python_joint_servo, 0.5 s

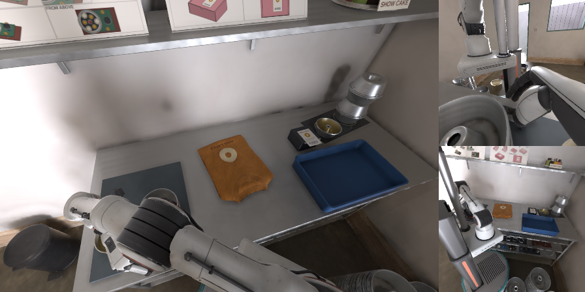R joints -94 62 65 -111 -146 115, 31 436 921, 37 -55 -75, -68 -71 18, 28, tips 22 41 177, 33 91 178, 9 91 177, -14 57 94, -30 56 85. Torso joints 583. Base. Head 26 50. Camera 8 194 1645, 58 28 -77, 44 -90 0
arm.servo_j([-1.637, 1.089, 1.143, -1.934, -2.545, 2.004])
arm.gripper.move(0.028)
arm.move_thumb(0.022, 0.041, 0.177)
arm.move_index(0.033, 0.091, 0.178)
arm.move_middle(0.009, 0.091, 0.177)
arm.move_ring(-0.014, 0.057, 0.094)
arm.move_little(-0.030, 0.056, 0.085)
torso.move(0.583)
base.move(0.000, 0.000, 0.000)
head.move(0.455, 0.873)

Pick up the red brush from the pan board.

arm.servo_j([-1.627, 1.163, 1.071, -1.954, -2.530, 1.992])
arm.move_thumb(0.021, 0.042, 0.176)
arm.move_index(0.033, 0.090, 0.178)
